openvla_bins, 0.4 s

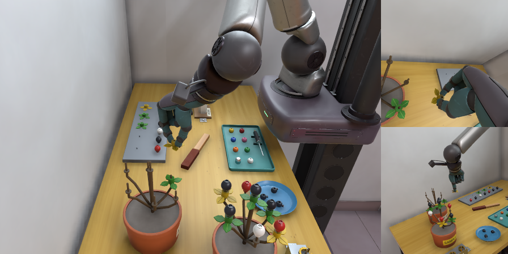R -33 26 615, -4 84 55, -78 -37 51, 0, tips 16 36 124, 16 57 125, 7 45 63, -10 43 56, -22 41 51. Camera 522, 3 -84 -54

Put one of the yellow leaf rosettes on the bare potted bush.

133 157 68 127 140 136 0 128 130 127 128 126 127 128 128 128 128 128 128 128 128 128
